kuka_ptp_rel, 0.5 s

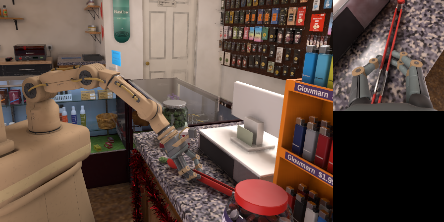R joints 87 68 54 -17 17 106, 73 -573 23, -2 -68 -73, -99 9 -6, 15, tips 0 -18 121, 10 13 123, -10 9 122. Torso joints 540. Camera -626 -807 423, 87 41 -28, 43 -90 1

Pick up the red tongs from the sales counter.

PTP_REL {A1 -0.35, A2 -2.24, A3 5.21, A4 -1.46, A5 -3.25, A6 3.16}
GRIP(0.0)
SET_thumb({thumb_x 0.0, thumb_y 2.4, thumb_z -0.5})
SET_index({index_x 0.0, index_y -2.8, index_z -0.4})
SET_middle({middle_x 0.0, middle_y -3.4, middle_z -0.1})
